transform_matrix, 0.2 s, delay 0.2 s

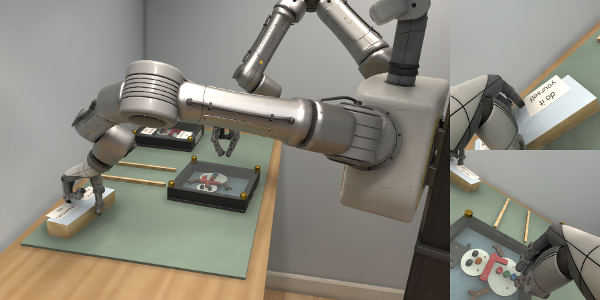R 540 -97 120, 0 0 -100, 99 11 0, 5, tips 17 40 134, 25 61 135, 7 62 136, -11 43 72. L 736 306 43, 1 0 -100, -98 -18 0, 52, tips 11 -4 134, 16 -98 135, 6 -47 81, -11 -43 71. Base. Camera -94 1113 635, 43 -83 -35, -87 -48 6
right matrix: -0.112 0.994 -0.003 0.540 0.994 0.112 0.001 -0.097 0.002 -0.003 -1.000 0.120; gripper: 0.005; thumb: 0.017 0.040 0.134; index: 0.025 0.061 0.135; middle: 0.007 0.062 0.136; ring: -0.011 0.043 0.072
left matrix: 0.182 -0.983 0.005 0.736 -0.983 -0.182 -0.002 0.306 0.003 -0.005 -1.000 0.043; gripper: 0.052; thumb: 0.011 -0.004 0.134; index: 0.016 -0.098 0.135; middle: 0.006 -0.047 0.081; ring: -0.011 -0.043 0.071
base: 0.000 0.000 0.000

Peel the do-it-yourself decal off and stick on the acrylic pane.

right matrix: -0.114 0.993 -0.002 0.540 0.993 0.114 0.000 -0.097 0.001 -0.002 -1.000 0.120; index: 0.025 0.061 0.136
left matrix: 0.183 -0.983 0.005 0.737 -0.983 -0.183 -0.002 0.307 0.003 -0.005 -1.000 0.043; gripper: 0.046; thumb: 0.012 -0.008 0.134; index: 0.016 -0.093 0.135; middle: 0.006 -0.047 0.080; ring: -0.011 -0.044 0.071
